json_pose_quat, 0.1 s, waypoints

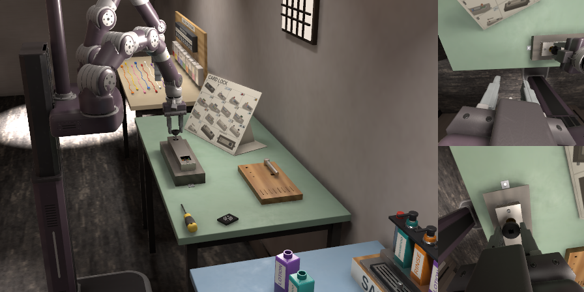R 383 163 122, 1 0 -100, 100 1 1, 38. L 347 354 313, 0 0 -100, -22 -97 1, 46. Base. Camera 19 -2016 938, 23 90 -38, 97 -25 0
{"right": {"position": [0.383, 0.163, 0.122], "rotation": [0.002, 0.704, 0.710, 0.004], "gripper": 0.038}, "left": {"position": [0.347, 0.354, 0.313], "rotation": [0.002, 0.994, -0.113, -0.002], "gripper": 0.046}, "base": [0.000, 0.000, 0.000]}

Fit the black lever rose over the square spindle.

{"right": {"position": [0.382, 0.163, 0.115], "gripper": 0.000}, "left": {"position": [0.347, 0.353, 0.313], "rotation": [0.004, 0.993, -0.115, -0.002]}}
